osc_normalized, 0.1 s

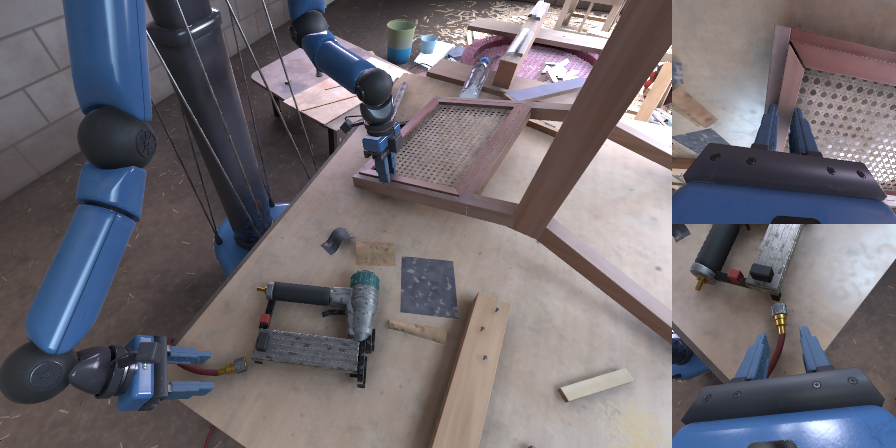R 323 -568 46, 43 47 -77, 74 -68 0, 44. L 419 19 68, 23 -3 -97, 14 99 0, 21. Camera 629 -611 647, -33 56 -76, 88 47 -3

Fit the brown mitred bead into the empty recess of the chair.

[0.000, 0.000, 0.000, 0.000, 0.000, 0.000, 0.06, 0.000, -0.003, 0.000, 0.000, 0.000, 0.000, 0.25]
